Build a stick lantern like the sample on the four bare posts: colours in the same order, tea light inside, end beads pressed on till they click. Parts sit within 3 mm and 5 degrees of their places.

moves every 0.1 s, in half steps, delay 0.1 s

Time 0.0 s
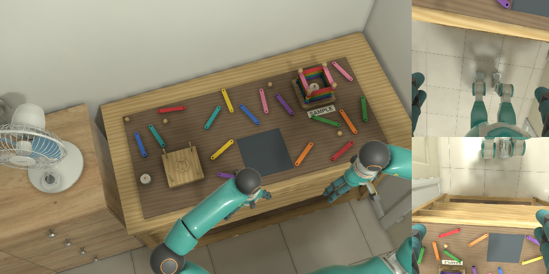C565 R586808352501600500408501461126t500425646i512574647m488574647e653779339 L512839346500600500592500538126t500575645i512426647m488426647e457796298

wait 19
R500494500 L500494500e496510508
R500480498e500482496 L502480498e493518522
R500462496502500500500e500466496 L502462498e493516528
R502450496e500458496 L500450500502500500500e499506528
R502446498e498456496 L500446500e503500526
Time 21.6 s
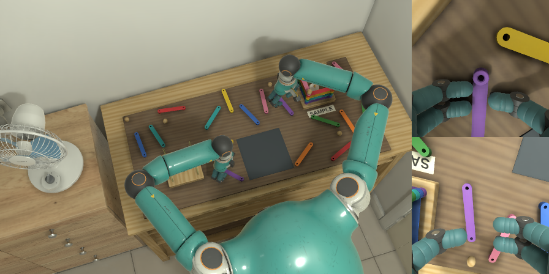C565 R549873461500600501416500446027t500477630i512521631m488521631e616816428 L493893396500600500551500586016t500517627i512484629m488483629e429823359

L502502500t500498500m500502500
L500500500t500498500i500502501m500502501
Lt500498500
Lt500498499i500502500m500502500
Lt500497499i500503500m500503500
hold
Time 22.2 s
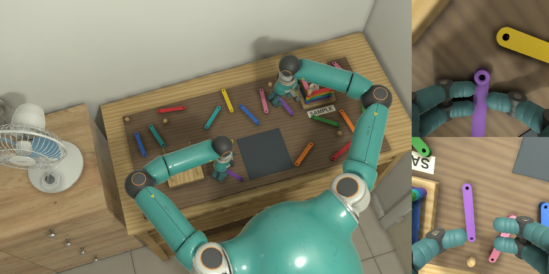C565 R549873461500600500416500446027t500477630i512521631m488521631e617816428 L493892396500600500551500586011t500515628i512487629m488487629e429823359

Lt500496499
Li500504499m500503499
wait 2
R498498498500492500500 L500494500
R496494494500484500500 L500484500
R494488486500474500500 L496468500500492500500e498474496
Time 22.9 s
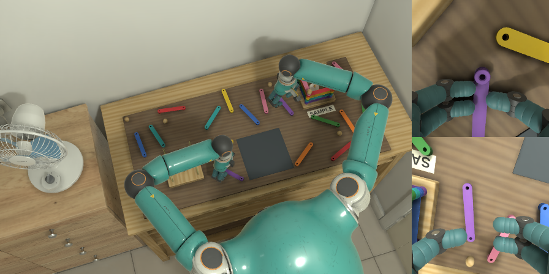C565 R549872460500600500418500443027t500477630i512521631m488521631e617816428 L493891396500600500551500586010t500515629i512487630m488487630e429822359

R493486482500466500500 L488450498500482500500
R493484482500462500500 L480430495500470500500
R493484482500462498500 L478416493500464500500
R491484482500462500500 L476412495500462500500
R491484482500462500500 L474418495498462500500
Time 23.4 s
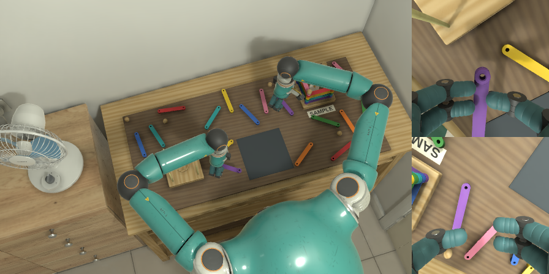C565 R547868456500600501440501420027t500477630i512521631m488521631e616815428 L488874395500600501529499596010t500515629i512487630m488487630e426813356

R493484482500462500500 L474432493498462500500
R491484482498464500500 L476448493500462500500
R491484482498464500500e496498502 L476462493500462500500e489470476
R491484482500462500500e498494500 L474470493498462500500
R493484482500460500500e498494500 L474474493498462500500
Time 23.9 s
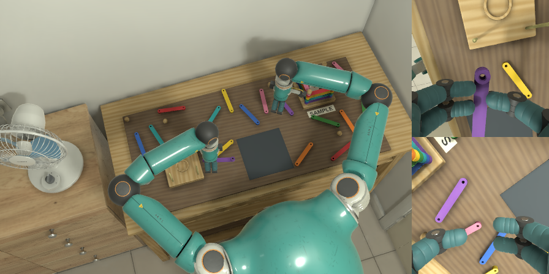C565 R545864451500600500472500404027t500477630i512521631m488521631e616814428 L482859393500600500494500600010t500515629i512487630m488487630e422803349

R491482482500462500500e496490500 L476476495500462500500
R491486480500462500500 L476482493500462500500
R491484482500462500500 L476482493500462500500
R493484482500462500500 L476480495500462500500
R491484482500462500500 L474480495498462502500
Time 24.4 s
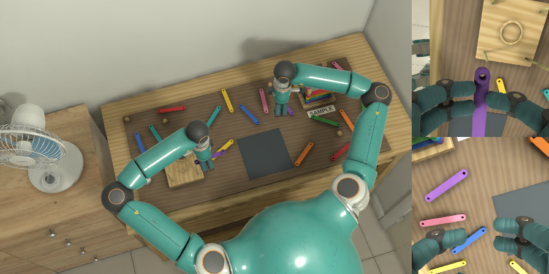C565 R543860446500600500508500400027t500477630i512521631m488521631e615812428 L475853391501600500459500591010t500515629i512487630m488487630e419799342

R491484482500462500500 L474480493498462502500
R491484482500464500500 L476482493500464500500
R491484482500464500500 L476482493500464500500
R491484482500462500500 L476480493500462500500
R493484482498460500500 L474480493500462500500
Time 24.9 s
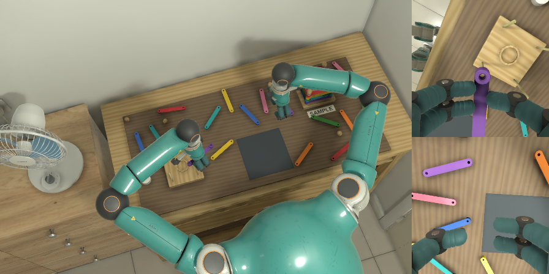C565 R541855441500600501542501409027t500477630i512521631m488521631e614811428 L468848389500600500430500572010t500515629i512487630m488487630e417796337

R493484482498462500500 L474482493500462500500
R491484482500462500500 L476482493500462500500
R491484482500462500500 L476480493500462500500
R491484482500462500500 L476480493500462500500
R491484482500464500500 L476482493500464500500
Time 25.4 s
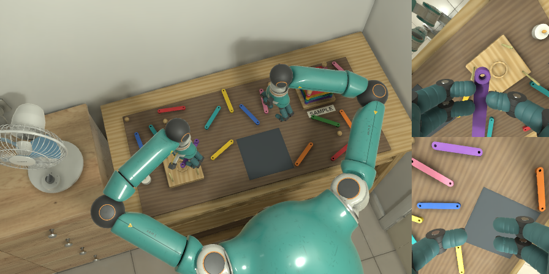C565 R539851436500600500571500430027t500477630i512521631m488521631e612810429 L462843387500600500410500543010t500515629i512487630m488487630e415794331

R491484480500462500500 L480486495500470500500e497488482
R493484482500462500500 L486490496500480500500
R493484482500462500500 L494494498500490500500
R491484482500462500500e492482500 L498500500
R491484482500462500500e494472496 Le502496500
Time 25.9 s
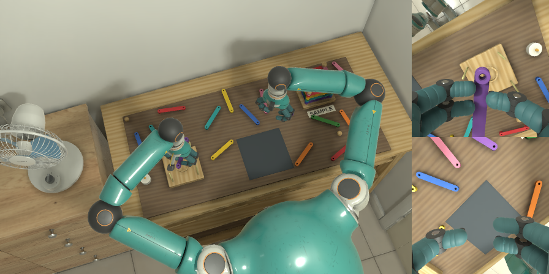C565 R537846431500600500591500459027t500477630i512521631m488521631e609809429 L458840386500600500403500524010t500515629i512487630m488487630e414792327

R493484482500464500500e494476496
R493486480500464500500
R491482482500462500500
R491486482500462500500
R492484484500464500500e496480496
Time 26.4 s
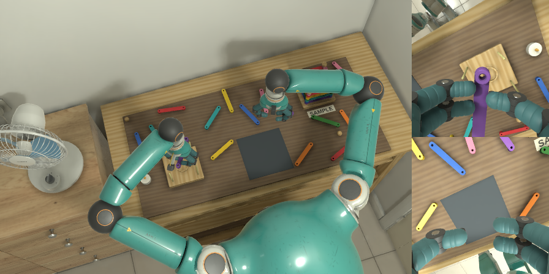C565 R535842426500600500600500493027t500477630i512521631m488521631e607805429 L458840386500600500403500524010t500515629i512487630m488487630e414791327

R496488488500472500500e498476494
R498492492500484500500
Lt500495497i500505498m500503499
R500500500500498500500
R500500500
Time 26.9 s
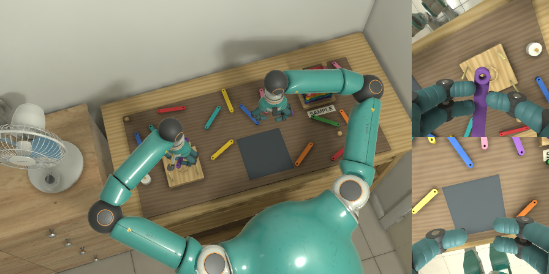C565 R534840424500600500599500511027t500477630i512521631m488521631e606802428 L458840386500600500403500524010t500515629i512487630m488487630e414791327

hold
R498500500498500502500 L502500500500498498500
R494496498494498516500 L512496504502494486500
R490494494491496530500 L522494507503490472500
R488492492491494536500 L528492507503488466500
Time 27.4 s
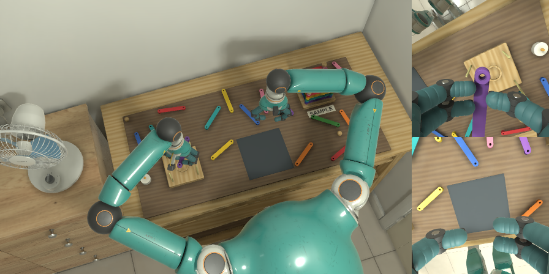C565 R533839424492600497599508512027t500477630i512521631m488521631e608802428 L460840387507600501402507521010t500515629i512487630m488487630e414792326

R488492492491494536500 L528494507503488466500
R486492492489492536500 L528494507505488464500
R486492494489492536500 L528494507505488464500
R486494494489494538500 L528494507505488464500
R488494494489494538500 L528494507503488464500
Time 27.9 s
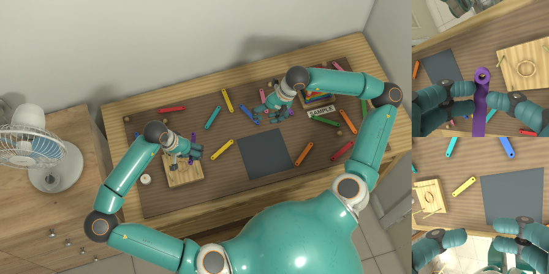C565 R528837421460591487589542516027t500477630i512521631m488521631e621807424 L469838389539592507408538511010t500515629i512487630m488487630e410796321

R488494494489494536500 L528494507503488464500
R486494494489494536500 L528496507505488464500
R484494494489494536500 L528496507505488464500
R486494494489494538500 L528494507505488464500
R486496492489492538500e529514481 L530496507503488466500
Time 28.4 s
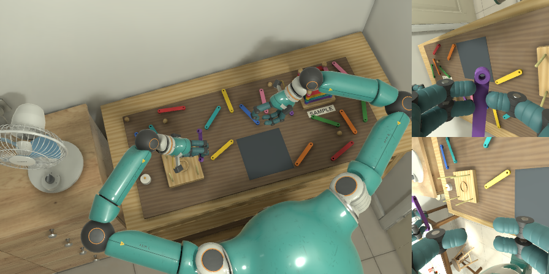C565 R524835419433570475569571515027t500477630i512521631m488521631e633812419 L477836391565574516425566503010t500515629i512487630m488487630e407802316

R486496492489492536500 L530496507503488466500
R484496492489494536500 L530496507505488464500
R484496492489494536500 L530496505505488464500
R484496494489494536500 L530496505505488464500
R484496494489494536500 L530496507505486464500
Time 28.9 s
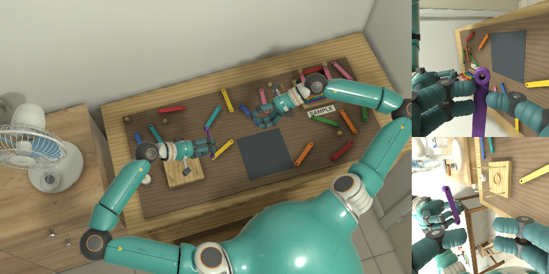C565 R519833417416541464540591510027t500477630i512521631m488521631e639818415 L486834393583549527450586499010t500515629i512487630m488487630e405808311

R484498492489494536500 L530496507503486464500
R484498492489494538500 L532496507503488466500
R482496493489494538500 L534496507505490464500
R480496491491494534500 L532496507505488464500
R464498483495496520500 L532496507505488464500
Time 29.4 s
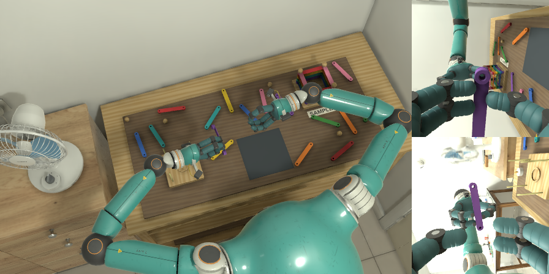C565 R514831415410507457507600501027t500477630i512521631m488521631e638836416 L495832396591518538481598498010t500515629i512487630m488487630e403818309

R449500475498498508500 L530496505505488468500
R463500481 L518498503503492480500
hold
L502500500500500498500
hold
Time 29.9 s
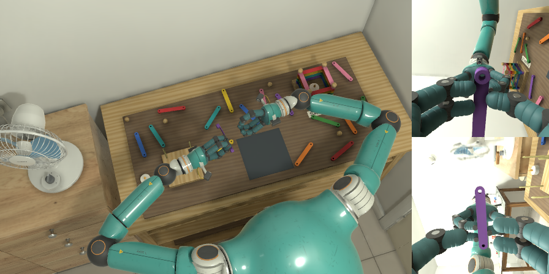C565 R507831411410500455500600500027t500477630i512521631m488521631e631844419 L500831397589500545500600500010t500515629i512487630m488487630e403831310

R496500496
R471502481502500500500
R449506465502500502500e461498521
R447504467502500502500e463498521
R461502477
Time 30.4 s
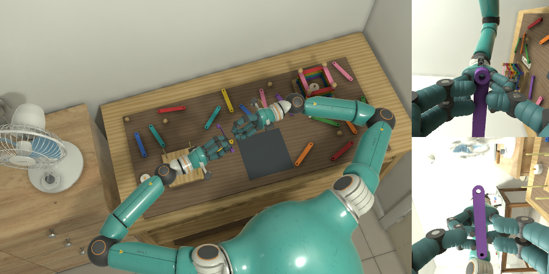C565 R500831406411500455499600501027t500477630i512521631m488521631e627844422 L500831397589500545500600500010t500515629i512487630m488487630e403831310

R476500487
R486500492
hold
R498500500
hold
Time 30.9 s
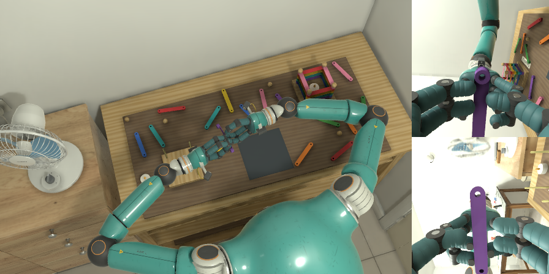C565 R495831404410500455499600501027t500477630i512521631m488521631e621844424 L499831397589500545500600500010t500515629i512487630m488487630e403831310

R500500500t500504500i500495500m500495500
hold
Rt500504500i500495500m500495500
Rt500503500i500495500m500495500
Rt500503500i500495500m500495500
Rt500503500i500495500m500495500
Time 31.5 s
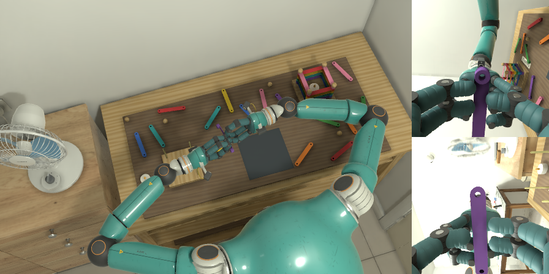C565 R495831404410500455499600501018t500481630i512516631m488516631e621844424 L499831397589500545500600500010t500515629i512487630m488487630e403831310

Rt500504500i500495500m500495500
Rt500504500i500495500m500495500
Rt500504500i500500499m500500499
Rt500501498i500498498m500498498
Rt500504496i500496497m500496497
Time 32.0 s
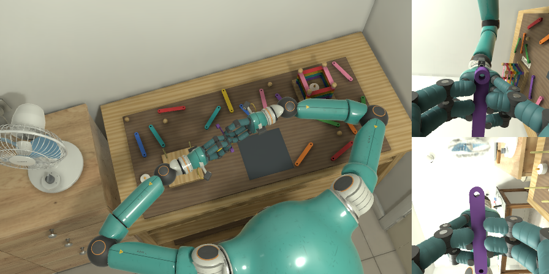C565 R495831404410500455499600501010t500485631i512512632m488512632e621844424 L499831397589500545500600500010t500514629i512487630m488487630e403831310

Rt500506495i500493496m500493496
hold
Rt500508496i500493497m500492497
hold
Ri500498500m500491496
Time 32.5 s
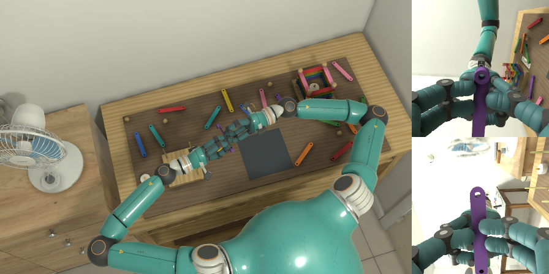C565 R495831404410500455499600501007t500485629i512506628m488512631e621844424 L500831397590500545500600500010t500514629i512487630m488487630e403831310

Rt500508496i500498500m500490496
Lt500496498i500506496m500503499
hold
Rt500508495i500499500m500489495
hold
Rt500504498m500494498
Rt500501500m500499500
Rt500498500i500502500m500502500
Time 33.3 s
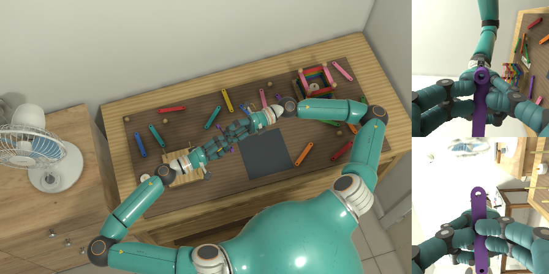C565 R495831404410500455499600501005t500486630i512503628m488512632e621844424 L499831397589500545500600500010t500514629i512487630m488487630e403831310

Rt500497500i500504500m500503500
Rt500495500i500505500m500505500
Rt500493499i500514501m500508499
Rt500495499i500513502m500506499
Ri500511502
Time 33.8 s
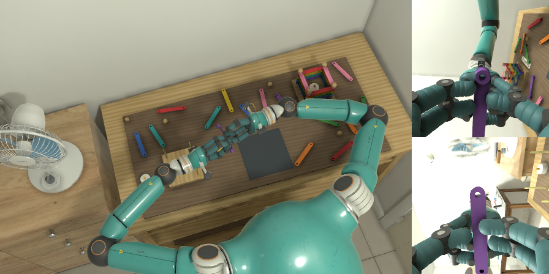C565 R495831404410500455499600501014t500481630i512509628m488517632e621844424 L500831397589500545500600500010t500515629i512487630m488487630e403831310

Ri500506502m500501499
hold
hold
Rt500501500
R498500500
R496500498
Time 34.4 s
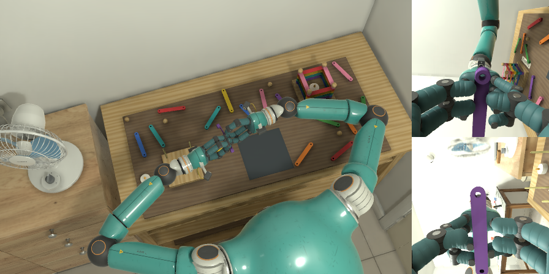C565 R495831404410500455499600501024t500478629i512520630m488520630e621844424 L499831397589500545500600500010t500515629i512487630m488487630e403831310

R496500498
hold
hold
R500500500t500504500i500496500m500496500
Rt500505500m500495500
Ri500495500
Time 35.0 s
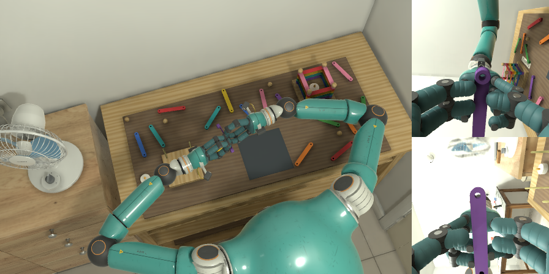C565 R494831403410500455499600501023t500480629i512519630m488520630e620844425 L500831397589500545500600500010t500515629i512487630m488487630e403831310

Rt500503500i500495500m500495500
Rt500503500i500495500m500495500
Ri500495500m500495500
Rt500498500i500495500m500495500
Rt500500499i500499499m500499499
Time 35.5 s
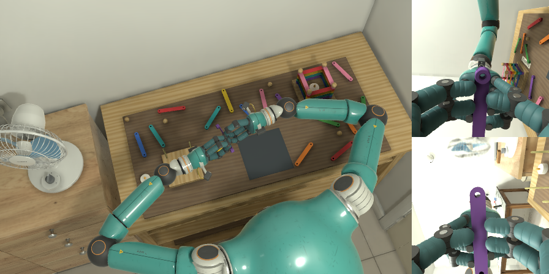C565 R494831403410500455499600501010t500485630i512512631m488512631e620844425 L499831397589500545500600500010t500515629i512487630m488487630e403831310

Rt500503497i500499498m500499498
Rt500504498i500499498m500499498
Rt500505498i500496499m500496499
Rt500505498i500495498
Rt500506498m500495498
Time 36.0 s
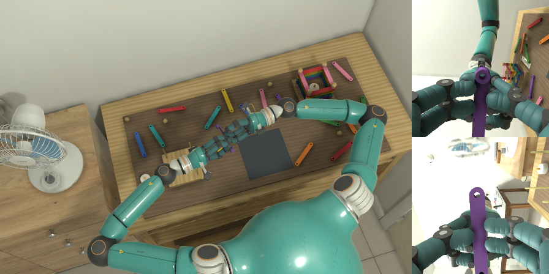C565 R494831403410500455499600501010t500485629i512512630m488512630e620844425 L499831397589500545500600500010t500515629i512487630m488487630e403831310

Rt500506497i500494497
Rt500507496m500494497
Lt500496499i500504498
Lt500499500i500501500m500501500
Lt500501500i500499500m500499500
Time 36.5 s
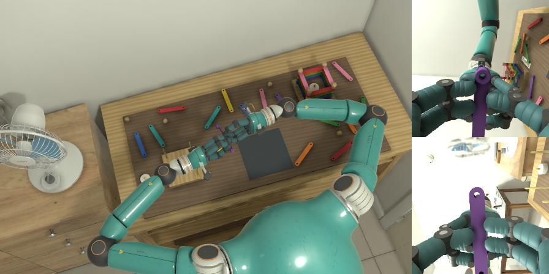C565 R494831403410500455499600501010t500485630i512512631m488512630e620844424 L499831397589500545500600500010t500515629i512487630m488487630e403831310

Lt500503500i500498500m500498500
Lt500504500i500496500m500496500
Lt500505500i500495500m500495500
Lt500507500i500492500m500491500
Lm500493500
Li500495500
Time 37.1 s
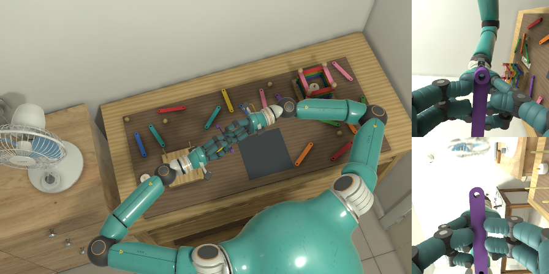C565 R494831403410500455499600501010t500485630i512512631m488512630e620844424 L499831397589500545500600500021t500520629i512482630m488482630e403831310

hold
hold
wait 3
L498500498
L488500492
L472500485
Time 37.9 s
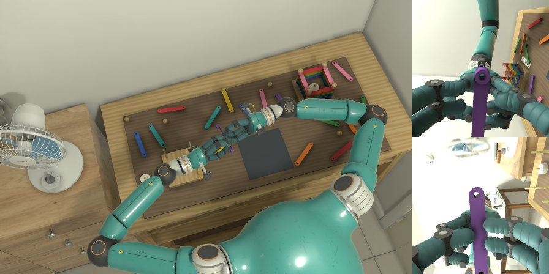C565 R494831403410500455499600501010t500485630i512512631m488512630e620844425 L499831397590500545500600500030t500524629i512477630m488477631e403831310

L451500475
R502500500500500498500 L439500470500502504500t500498500
R514502506504502484500t500508495i500493497 L449502479498506514500t500499500i500501500m500501500
R526502513509506470500 L466504491497510528500t500499500
R535502519511508464500 L476504497497512534500
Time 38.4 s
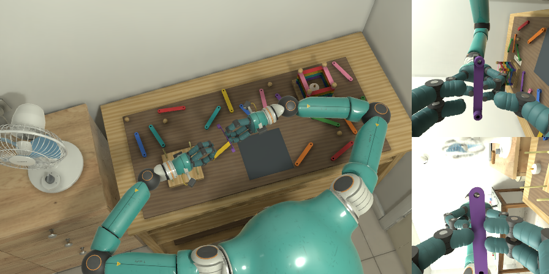C565 R496832404410508457507600503010t500485630i512512631m488512630e622840425 L487831391590507542493600499028t500523629i512478630m488477631e402825299

R534502517511506464500 L476504499495512536500
R532504515509506464500 L476504499495512536500
R532504517509506464500 L476504499495512536500
R532504517511506464500 L478504499495512534500
R532502517511508462500 L478504499495512534500
